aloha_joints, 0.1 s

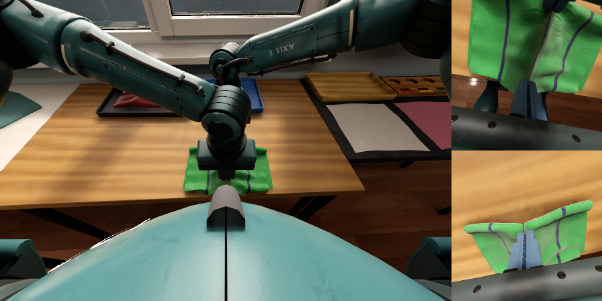R joints 111 9 -119 89 -60 69 67, 433 -6 70, -11 -1 -99, 0 -100 1, 2. L joints 108 13 -107 121 93 -72 106, 315 -1 69, 10 0 -100, 1 -100 0, 2. Torso joints 312. Base. Head 0 52. Camera 105 0 433, 62 0 -78, 0 -100 0
[1.881, 0.222, -1.870, 2.107, 1.628, -1.252, 1.853, 0.02, 1.942, 0.150, -2.084, 1.551, -1.054, 1.204, 1.175, 0.02, 0.312, 0.000, 0.000, 0.000, 0.001, 0.901]

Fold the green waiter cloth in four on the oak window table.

[1.901, 0.231, -1.842, 2.107, 1.662, -1.272, 1.839, 0.02, 1.962, 0.156, -2.068, 1.550, -1.039, 1.229, 1.170, 0.01, 0.312, 0.000, 0.000, 0.000, 0.001, 0.901]
